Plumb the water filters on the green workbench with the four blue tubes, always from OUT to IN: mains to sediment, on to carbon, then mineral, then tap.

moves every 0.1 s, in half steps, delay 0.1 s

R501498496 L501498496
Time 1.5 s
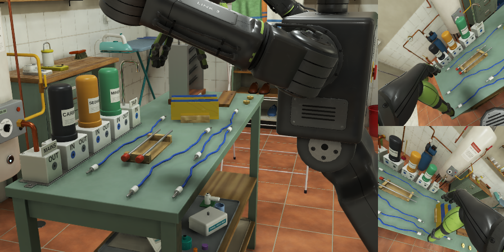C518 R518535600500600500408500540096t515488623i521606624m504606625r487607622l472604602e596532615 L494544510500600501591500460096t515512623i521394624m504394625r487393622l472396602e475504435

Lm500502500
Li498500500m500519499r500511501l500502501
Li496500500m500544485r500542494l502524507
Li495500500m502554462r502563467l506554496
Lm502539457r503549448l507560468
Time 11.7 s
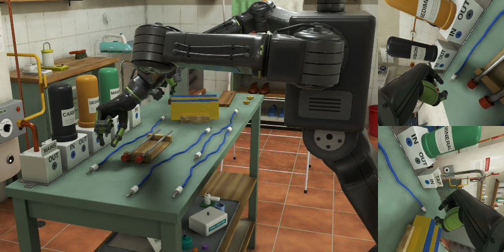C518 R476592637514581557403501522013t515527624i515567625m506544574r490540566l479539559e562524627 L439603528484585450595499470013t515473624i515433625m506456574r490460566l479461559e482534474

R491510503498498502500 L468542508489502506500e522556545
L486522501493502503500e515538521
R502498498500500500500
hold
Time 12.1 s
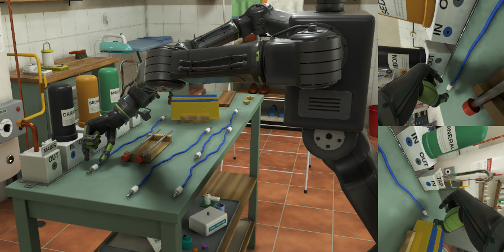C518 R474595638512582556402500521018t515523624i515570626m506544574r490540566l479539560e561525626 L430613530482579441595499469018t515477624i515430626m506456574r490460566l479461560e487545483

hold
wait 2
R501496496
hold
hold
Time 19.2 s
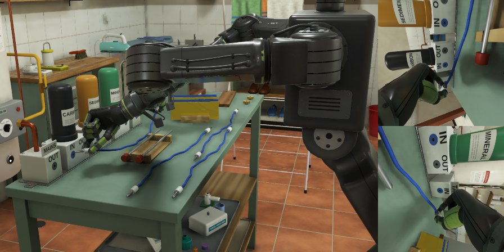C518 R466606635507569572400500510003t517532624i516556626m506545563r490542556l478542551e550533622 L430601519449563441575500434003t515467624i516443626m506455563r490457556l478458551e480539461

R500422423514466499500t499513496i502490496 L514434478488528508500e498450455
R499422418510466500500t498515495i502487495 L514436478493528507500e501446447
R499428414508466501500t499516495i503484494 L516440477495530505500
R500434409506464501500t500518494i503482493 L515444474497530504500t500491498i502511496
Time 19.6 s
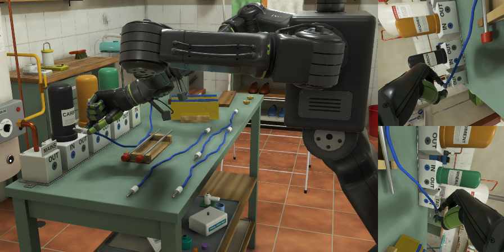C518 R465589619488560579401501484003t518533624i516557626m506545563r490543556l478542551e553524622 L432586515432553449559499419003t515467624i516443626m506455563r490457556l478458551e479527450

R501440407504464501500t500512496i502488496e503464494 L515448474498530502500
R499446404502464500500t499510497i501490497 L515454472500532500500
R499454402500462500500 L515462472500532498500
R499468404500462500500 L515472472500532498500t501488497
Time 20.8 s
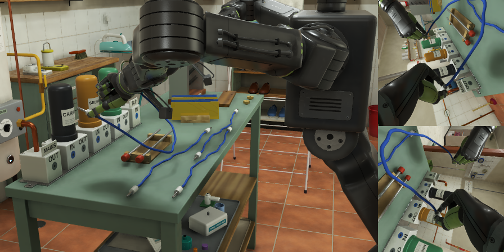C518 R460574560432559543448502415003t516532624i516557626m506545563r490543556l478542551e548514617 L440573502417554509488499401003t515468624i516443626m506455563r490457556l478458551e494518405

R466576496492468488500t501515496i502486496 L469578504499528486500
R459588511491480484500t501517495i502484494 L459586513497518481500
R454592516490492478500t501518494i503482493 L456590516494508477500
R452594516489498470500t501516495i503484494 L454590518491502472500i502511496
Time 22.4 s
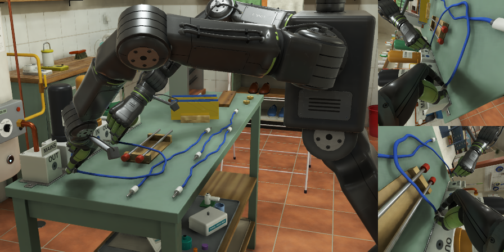C518 R441611561449584517469501405003t516532624i516557626m506545563r490543556l478542551e526520595 L422611507444581518469500405003t515467624i516443626m506455563r490457556l478458551e481522436

hold
L502496500
R504498503 L502496502
hold
hold
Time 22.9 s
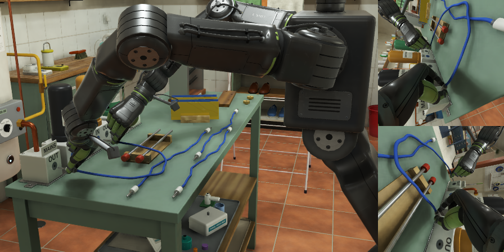C518 R441611561449584517469501405003t516533624i516557626m506545563r490543556l478542551e526520595 L422611507444581518469500405003t515467624i516443626m506455563r490457556l478458551e481522436

hold
Rt500510498
hold
R498498502500498500500 L501496504500502500500
R491496503500494500500 L497494508500502498500
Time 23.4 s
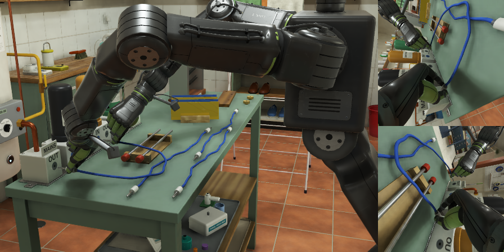C518 R441611561449584517469501405003t516532625i516557626m506545563r490543556l478542551e526520595 L422611507444581518469500405003t515467624i516443626m506455563r490457556l478458551e481522436

R489496504502492500500 L494494509498502498500
R491496504502494502500 L494494509498502498500
R493496503e496514499 L495496507e496510511
R493496505e496514497 L493496507e495516505
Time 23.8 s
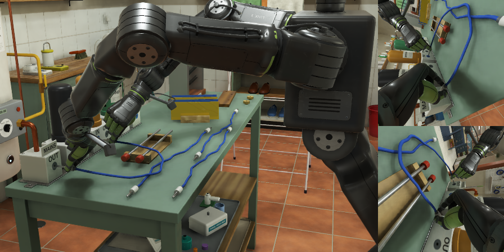C518 R439611561448584516473501404003t516533625i516557626m506545563r490543556l478542551e524520593 L421610509446582518468500405003t515467624i516443626m506455563r490457556l478458551e480521439

R491498506e493512493 L491498504
R489498504e490512488 L489498504
R491498503e493512493 L491498504
hold
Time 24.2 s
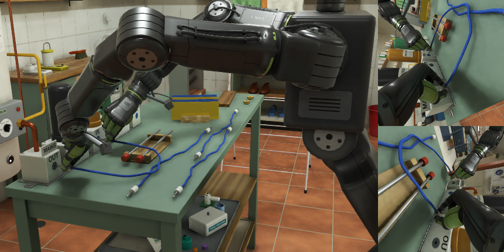C518 R436611562447584515473501404003t516533625i516557626m506545563r490543556l478542551e524522592 L418610510446582518468500405003t515467624i516443626m506455563r490457556l478458551e480524441

L502496500
R502496500
hold
hold
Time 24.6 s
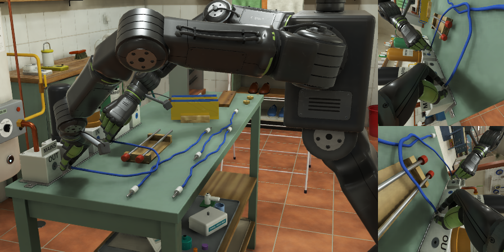C518 R436611562447584515473501404003t516532625i516557626m506545563r490543556l478542551e523523592 L417610510446582518468500405003t515467624i516443626m506455563r490457556l478458551e480524441

R502498502500498500500 L500498498
R499498504t500516495i502485495r500500501 L496498497t501486496i503515495m500500501e498514500
R495496505500500500500t501520493i504481493 L494498501t502482494i504519492e497516504
R491496506i504481492e495514495 L489498502t501481494i503519492e497516508
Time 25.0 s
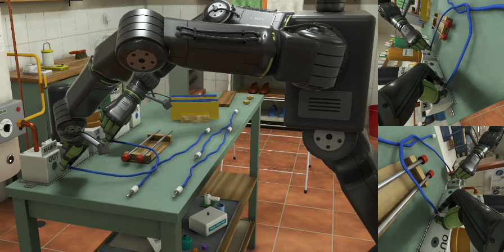C518 R435611563447584515474501403003t516533625i516557626m506545563r490543556l478542551e523523592 L417610510446582518468500405003t515467624i516443626m506455563r490457556l478458551e480525441

R487498506t501524490i503476489r500500499e495518495 L489496504t502477491i502523489
R487500506t501528488i500472486e493520495 L487496504t502473489i503526487m500500499
Rt501531486i501469483e495510493 L489498502t503469487i506529485
R493498503t503534484i505465481 Lt504466484i507533482
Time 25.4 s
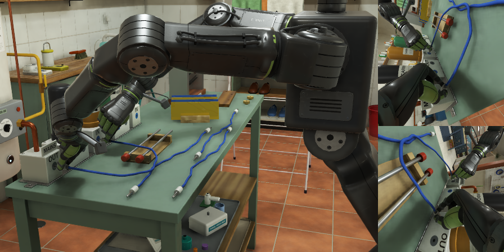C518 R433611564448584515474501403001t516534624i518556626m506545563r490543556l478542551e523525592 L415610510446582518468500405002t516467624i516444625m506455563r490457556l478458551e480527442

Rt504537481i507463478 L496498499t505463481i508536479
Rt505539479i508462476 Lt504462480i508537477
hold
L496498501
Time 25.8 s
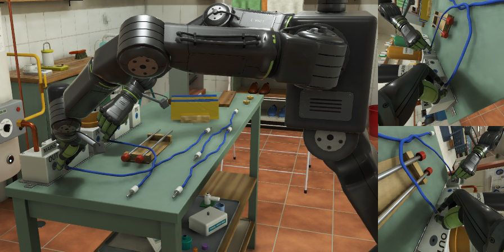C518 R433611564448584515474501403001t516535624i517556626m506545563r490543556l478542551e522525591 L415610510446582518468500405001t516466624i516444626m506455563r490457556l478458551e479527442

L489498504
R495498503 L481498507e498520510
R489498506 L475496506
R482500509 L471496505
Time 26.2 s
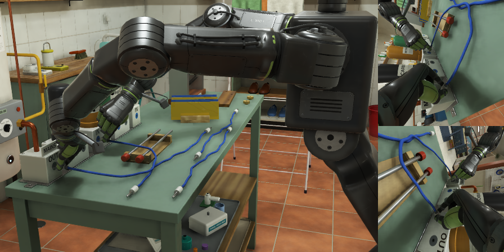C518 R433610563448584515474501403000t516535624i516556626m506545563r490543556l478542551e522525591 L414610511447583519467500406001t517466624i517444626m506455563r490457556l478458551e479528443

R477500512e495520495 L472500507
R477502512t501538479i508464478e494524497 L477498504
R481512513t501529484i506470481e495524495 L477498504
R484514511t500524488i505474485e495520493
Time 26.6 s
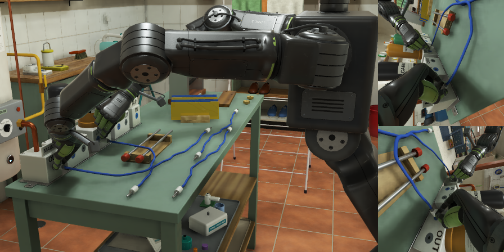C518 R430609564447584515474501403000t519541622i517550624m506545563r490543556l478542551e522528590 L412610511447583519467500406001t517466624i517444626m506455563r490457556l478458551e479531445

Rt497499501i500501500m500499511r500497510l501497509e497516495
Rt497502500i500498499m500499510r500497509l501498508
Rt498504500i501496499m500500506r500499506l500499505
Rt499504500i501496499r500501500
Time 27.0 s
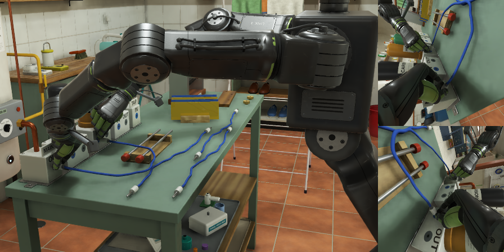C518 R428609565447584515474501403000t517540623i517552624m506543571r490540563l479539558e521529589 L411610511447583519467500406001t519466624i517444626m506455563r490457556l478458551e479531446

Rm500500499l500500499
R500508502t498500499i500500499m500499500
R500506502t498494500i499507500m500500502r500499502l500500501
Rt498490501i498511501m500500503r500500502
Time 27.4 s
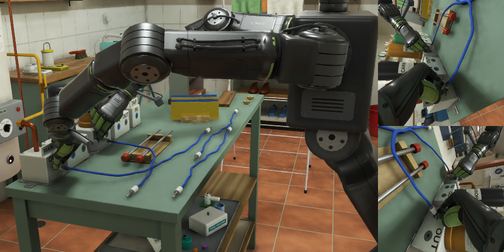C518 R429609565447583515474501404000t517540624i517552625m506544571r490541563l479539558e521529589 L411610511447583519467500406001t519466624i517444626m506455563r490457556l478458551e479531446

Rt498489501i498512501l500500502
Rt498490501r500500501
R500500502t498492501i500502500
R515502497500504498500e509494518
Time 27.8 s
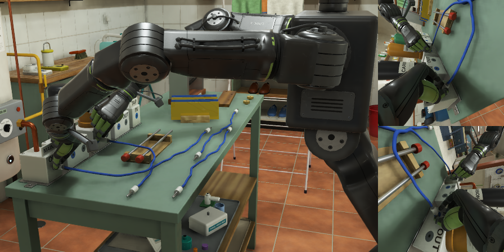C518 R429610565447584515474501403009t516530624i515565625m506544574r490541566l478539560e521529589 L411609511447583519467500406001t521465624i516444625m506455563r490457556l478458551e479531446

R532504492499506496500t497496501e517486530
R541506487499506496500t500501500e517480528
R537506486499506496500t501503500
R522502490498504498500
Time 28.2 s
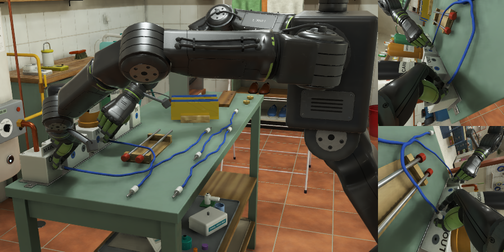C518 R435611564450585517470501404013t514526625i515564625m506544574r490540566l478539560e524526594 L411609512447583519467500406000t520465623i517445625m506455563r490457556l478458551e479530446

hold
hold
hold
hold
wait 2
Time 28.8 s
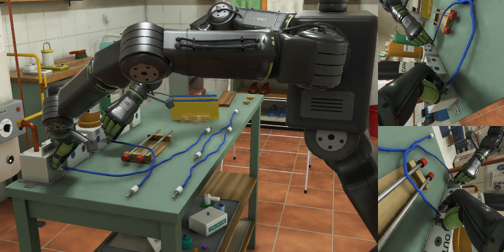C518 R438611563451585517469501405010t515529625i515564625m506544574r490540566l478539560e525525595 L411609512447583519467500406000t520465623i517445625m506455563r490457556l478458551e479530446

hold
R498502502
R496504501
hold
R496500501
hold
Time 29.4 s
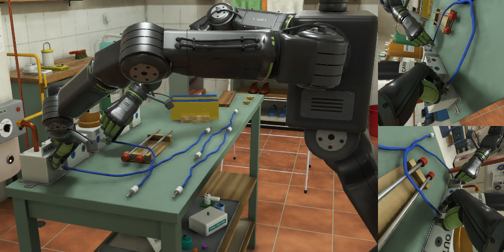C518 R437611563451585517469501405010t515529625i515564625m506544574r490540566l478539560e525525595 L411609512447583519467500406000t520465623i517445625m506455563r490457556l478458551e479530446

hold
R500502500t500502500i500499500
R500500500t500506499i500495500
hold
R500498500t500505500i501495500
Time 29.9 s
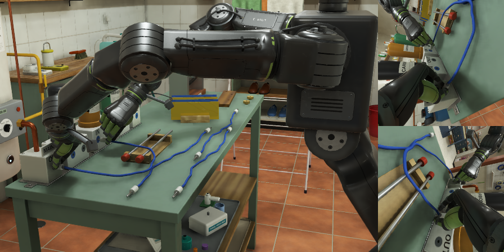C518 R437612562451585517469501405007t515531625i515562625m506544574r490540566l478539560e525525595 L411609512447583519467500406000t520465623i517445625m506455563r490457556l478458551e479530446

Rt500503500i501495500
Rt500503500i501495500
R496500501t499504500i500495500
R489500504t499504500i500495500
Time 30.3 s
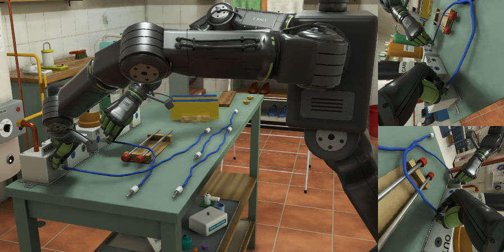C518 R437611562451585517469501405000t515536624i516556626m506544574r490540566l478539560e525525595 L411609512447583519467500406000t520465623i517445625m506455563r490457556l478458551e479530446

R482500507t499499500i500494499
R478500510t500509497i502490497
R478500510t500512496i502488496m500500498r500500499l501500498
R475500514t499512497i501491497m500500497r500500498
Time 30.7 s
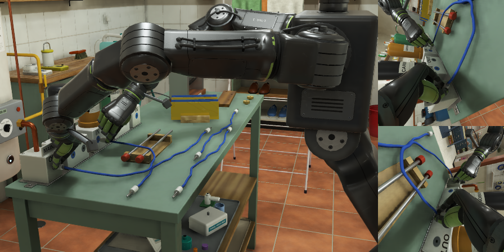C518 R435611563451586516469501405000t517535625i516553626m506544574r490540566l478539560e524526593 L411609512447583519467500406000t520465623i517445625m506455563r490457556l478458551e479531446

R470500517i501491497e497520495
Rr500500498l500500499
R472502519
hold
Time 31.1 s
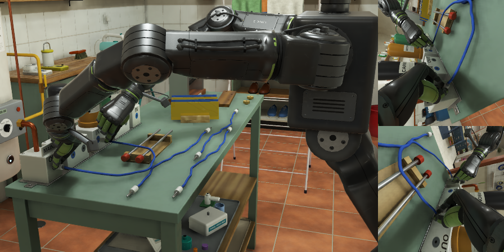C518 R435611563452586516470501405000t519535625i517553626m506544572r491540564l479539558e523528593 L411609511446582519467500406000t519464623i516445625m506455562r490457556l478458551e479531446

R474502518
Lt502465482
R468500521 L488512500500500500500t502473487i506529483
R464498522 Lt501478490i505524487m500500501r500500501
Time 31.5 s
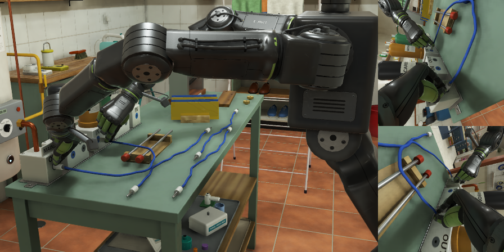C518 R435611563452586516470501405000t519535625i517553626m506544571r491540563l479539557e523528593 L411608512446582519467500405000t517459622i517450624m506455562r490457556l478458551e479531446

Lt501483493i504520490m500501502l501501501
Rm500500499 Lt500485494i503517491r500501502l501501502
Lt498500501i500499500m500501511r500503509l501502508
Lt498497500i500502499m500501509r500502508l500502507
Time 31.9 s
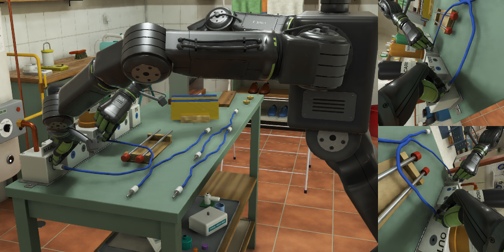C518 R433610563452586516470501405000t519535625i517552626m506544571r491540563l479539557e522529592 L411608512446582519467501406000t517459622i517450624m506455564r490457557l479459551e479531446

Li500503499m500500505r500501504l500501504
R490504512 L494514499m500500499e499510492
R499504508l500500499 L498514498r500500498l500499499e501508486
R503504505 L500514498i501505498m500500498l500499498e503508484
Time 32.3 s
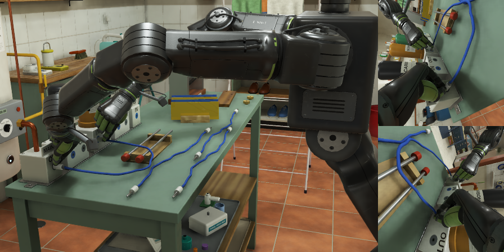C518 R433610564452586516470501405000t518536625i517553626m506544571r491540563l479539557e523528592 L411608511446582519467500405000t517459623i517448625m506457572r490460564l479461558e479531445

R506502503m500500499r499501499 L503512496t499496499i501506498r500499498e499510492
R504502503 Lt499495499i501508498m500500498r500499498l501500498e500508498
Lt499494498i501509497m500500497r500499498l501500498
Rm500500499r500500499l500501499 L502512498r500499498l500500498
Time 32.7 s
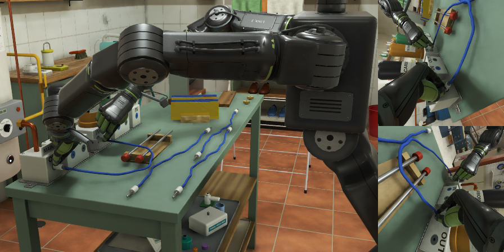C518 R433610564451585517469501405000t516537625i516554626m506544570r490541562l479539556e524527594 L411608511446582519468501405000t516458623i517447625m507457570r490459562l478460556e479531442

Lt500492498i502510496m500500498r500499498l500499498
Lt500491497i502511495m500499498r500499498l500499498
R504502503 L505512497t500490497i502512495m500499498r500499498l500499498
L507512497t500489496i502513495m500500497r499499498
R504502501r500500499 L507512497m500500497r499500498l500499498e498514498
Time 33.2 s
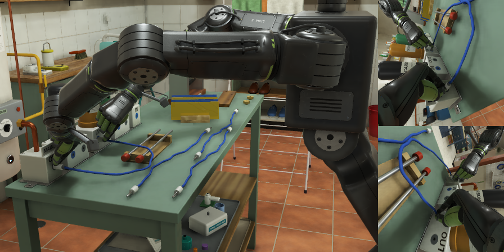C518 R434610564451585517469501405000t516538625i516554626m506544569r490541561l478540556e524527594 L411608511446582519468501405000t516458623i517448625m507456566r490458558l478459553e479530442

Rm500500499 Lt501490496r500500498
Lm500499499
hold
hold
Rt500503498i501496498m500500501r500500501 Lt500497498i501506497m500500502r500501502l500501501
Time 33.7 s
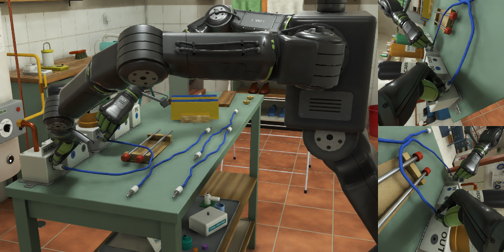C518 R434610564451585517469501405000t515538625i516554626m506544568r490541561l478540555e524526594 L411608511445582519468501405000t516458623i517448625m507455563r490457556l478458551e479531441

R504502503t500493500i500508500m500500504r500500502l501499503 Lt500509501i500492500m500501503r500501504l501502505
R502502502t500486500i499518500m500500506r500501504 L504512499t500517501i499483500m500501509r500501506l501503506e497518504
Rt500485500i499515499l501499503 Lt500519502i499482501m500501505r500501504l501502506e500518498
R502494498t500491500r500500502l500500502 L504502499t500516501
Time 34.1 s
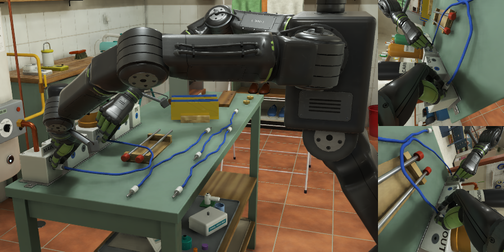C518 R434611564451585517469501405011t515529624i516566626m506544573r490541564l479539558e524527594 L411610511446582519467500405008t515469624i516436625m507456570r490459561l479461556e479532441

R504488499500502502500i500502499l500500501 L506490499t500505500i499496500m500500502r500500502
R512488500499508508500r500499501 L511488498505492505500m500500504r500500502l500500502
R515484505499514514500 L513482496510484512500m500500502r500500502
R526480511499522516500 L519478495510478512500t500499500m499500502r500500502
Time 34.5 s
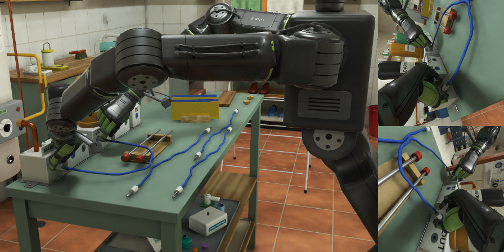C518 R435609564449584519465499406019t515523624i516571625m506544574r490541566l479539559e525525596 L412608511443580519471502404020t515478624i515429625m507456573r490459564l479461559e480532438

R538476517497530516500 L527476495510472510500
R546476525496532513500 L534476492511470508500m500500501r500501501
R552476528496534511500 L538474491511470506500
R555478530496534509500 L540476491509468504500i500501500
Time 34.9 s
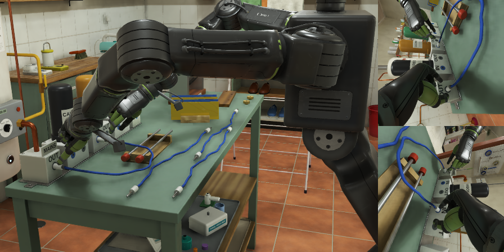C518 R443604569445578529446492416019t515523624i516571625m506544574r490541566l479539559e533521605 L417603509434575512491509401019t515477624i515429625m506456574r490460566l479461560e482528429

R557478533497534508500e540496538 L541480489508466501500
R559482535495536503500e544508540 L541482489506466499500e504492489
R560486537496536499500e544516540 L543484489503468496500e504502489
R562490538497534495500e544518536 L543486489501468494500e501502494
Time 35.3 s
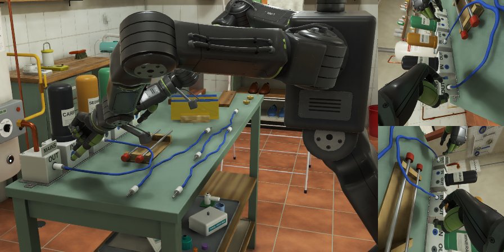C518 R455600577451577540426487434019t515523624i516571625m506544574r490541566l479539559e542520614 L426599506433574500516515402019t515477624i515430625m506456574r490460566l479461560e484524424

R562492538497534493500e543522534 L545492490499468492500e500502500
R560494537497534491500e539524529 L543494489496468489500e497504508
R560496537498534489500e534522524 L541496489494468489500e495498517
R560500537501534486500e528510515 L541498489494470489500e491488525
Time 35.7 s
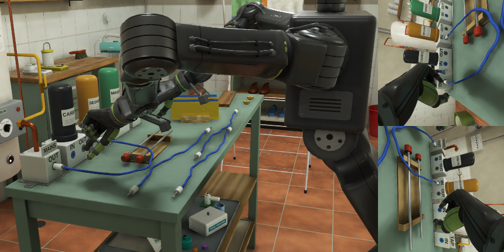C518 R470599585467580549411490456019t515523624i516571625m506544574r490541566l479539559e552525622 L436598503440579483540511409019t515477624i515430625m506456574r490460566l479461560e484525423

R559500535501532486500e519496509 L540498491492470488500
R559500535501532486500 L541500489492468488500
R559504535502534488500 L543504489494468491500
R561510535501536494500 L543508487495468495500
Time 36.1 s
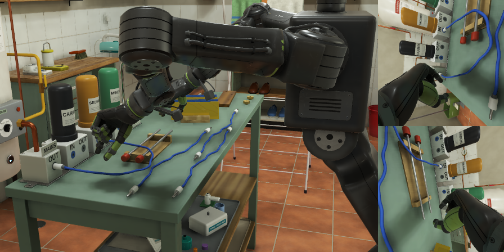C518 R483600594488583555402499479019t515523624i516571625m506544574r490541566l479539559e558525625 L445598500453582467561503421019t515477624i515430625m506456574r490460566l479461560e482522429

R560514537500536498500 L541512487498468498500
R560518537502534500500 L541518489500468500500
R559522535504534501500e522534512 L541522489500466500500
R557526535502536500500 L539526489500466500500
